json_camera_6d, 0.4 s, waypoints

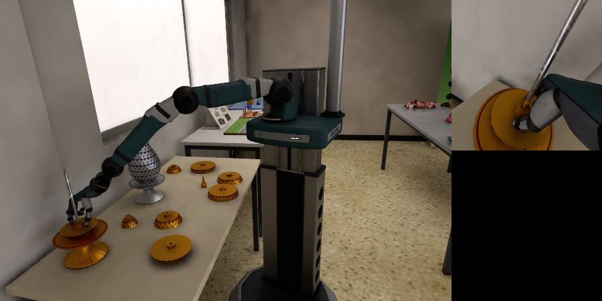R -533 259 1022, -6 100 -4, -97 -5 25, 28, tips 15 17 124, 15 76 125, 6 43 74. Base. Camera 677, -6 -95 -31
{"arm": {"position": [-0.533, 0.259, 1.022], "rotation": [-0.249, -0.058, -0.967, -0.967, -0.046, 0.251], "gripper": 0.028, "thumb": [0.015, 0.017, 0.124], "index": [0.015, 0.076, 0.125], "middle": [0.006, 0.043, 0.074]}, "base": [0.000, 0.000, 0.000]}

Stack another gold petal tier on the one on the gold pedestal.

{"arm": {"position": [-0.501, 0.230, 1.036], "rotation": [-0.269, -0.058, -0.961, -0.961, -0.053, 0.272], "gripper": 0.028, "thumb": [0.015, 0.017, 0.124], "index": [0.015, 0.076, 0.125], "middle": [0.006, 0.043, 0.074]}, "base": [0.000, 0.000, 0.000]}
